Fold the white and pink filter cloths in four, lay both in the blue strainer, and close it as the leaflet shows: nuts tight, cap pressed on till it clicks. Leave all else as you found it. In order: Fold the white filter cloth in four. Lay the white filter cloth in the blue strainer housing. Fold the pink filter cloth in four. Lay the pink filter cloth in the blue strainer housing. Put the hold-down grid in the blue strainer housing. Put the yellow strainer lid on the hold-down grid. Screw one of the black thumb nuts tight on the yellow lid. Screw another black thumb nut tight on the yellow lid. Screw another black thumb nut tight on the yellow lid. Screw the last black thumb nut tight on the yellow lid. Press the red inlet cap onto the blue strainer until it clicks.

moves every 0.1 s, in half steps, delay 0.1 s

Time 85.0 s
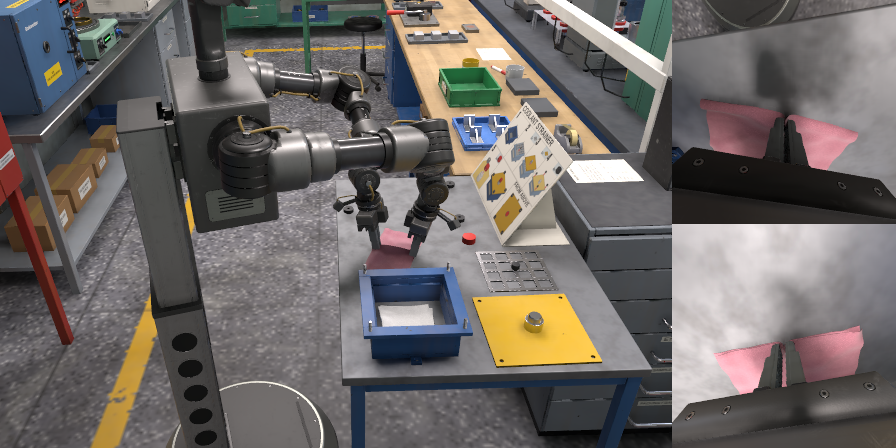C532 R544736581483598507466500406007e540630528 L520736589517598494534500594004e503643649

hold
R500498500
hold
hold
hold
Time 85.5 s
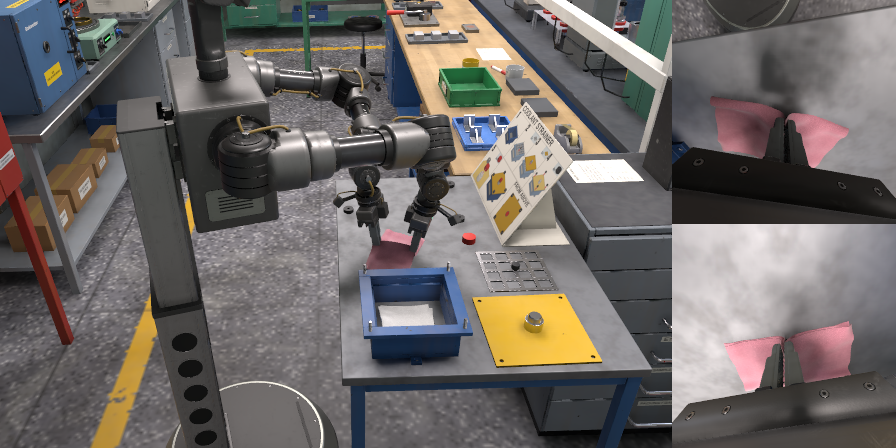C532 R544734581483598506466500406004e541629527 L520734590516598494534500594004e503642649

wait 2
R497480496500506500500 L501478503500508500500
R497454494500516500500 L503452506500516500500
R500422488500526500500 L509422509500526500500e502434524
R503404483500532500500 L516406509499532502500e502416522
R518394476500538500500 L536396506500538500500
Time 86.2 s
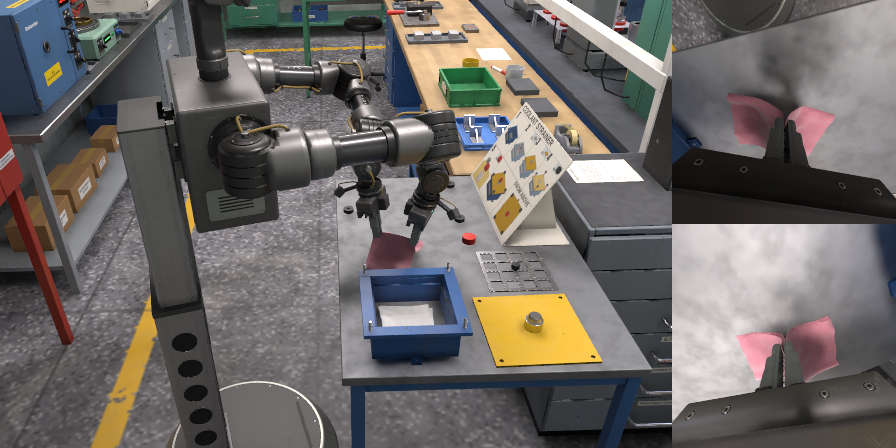C532 R544723579485598508454501411004e544620520 L521723591516598491546500589004e504630653

R533398470500542500500 L554400503502542501500
R554410466499542502500 L576410495502542501500
R569422463499540502500e502446455 L594420488500540500500
R577432461499538502500e500454463 L603430484500538500500
R579434462498538499500 L605434485500538500500
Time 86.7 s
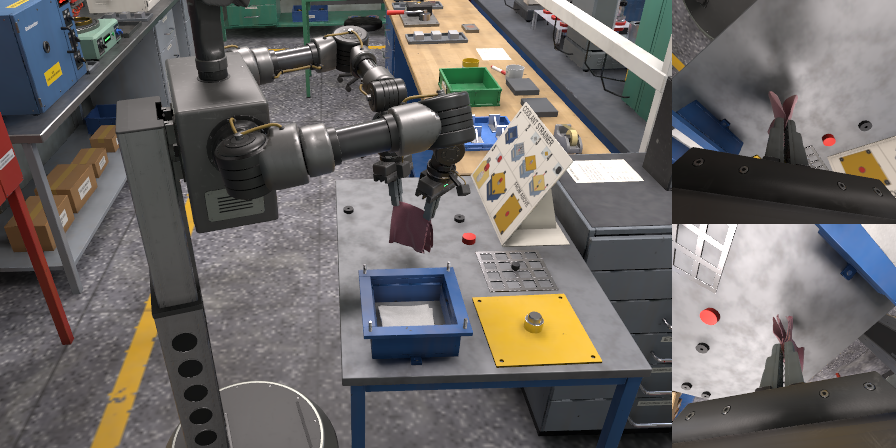C532 R555700571488598513426500432004e545606507 L538700590511599487574500567004e505613650

R572438465498536499500 L598438484500536500500
R566442468500532500500 L589444484499534497500
R550456476500526500500 L571456487499526497500
R534470485500518500500 L549470491501518498500
R516486493 L525484496
